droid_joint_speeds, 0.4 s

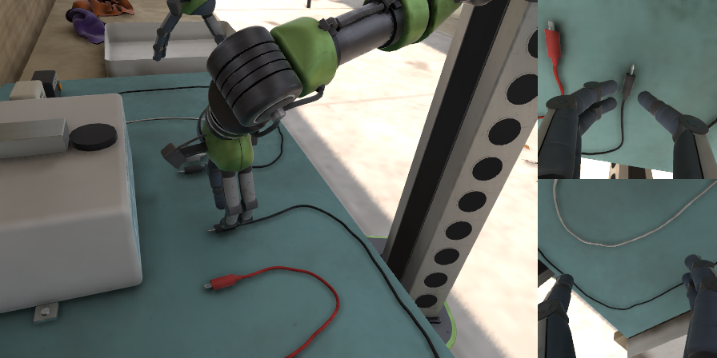R joints -25 32 51 24 -114 39, 531 40 136, 3 2 -100, 98 -17 2, 126, tips 0 -75 146, 12 74 147, -12 74 147. L joints 39 4 76 39 -88 76, 424 407 43, 0 0 -100, 49 -87 0, 24, tips 0 21 146, 12 -20 147, -12 -20 147. Torso joints 845. Base. Camera 378 843 412, -2 -81 -58, -100 -2 6

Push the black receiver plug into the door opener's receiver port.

[0.00, 0.00, 0.00, 0.00, 0.00, 0.00, 0.00, 0.000, 0.000, 0.000, 0.000, 0.000, 0.000, 0.000, 0.000, 0.000, 0.00, 0.03, -0.15, 0.00, 0.07, -0.09, 0.81, 0.000, 0.000, 0.000, 0.000, 0.000, 0.000, 0.000, 0.000, 0.000, 0.000, 0.000, 0.000, 0.000]
